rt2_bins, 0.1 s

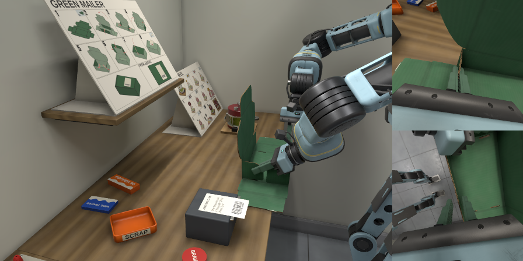R 343 -60 840, 2 21 -98, 100 -5 1, 24. L 451 89 795, 83 -4 -55, -5 -100 -1, 2. Base. Camera 363 966 1286, 29 -88 -38, -95 -31 -2

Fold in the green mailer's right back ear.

0 130 122 134 129 125 112 216 128 128 128 128 128 128 255 128 128 128
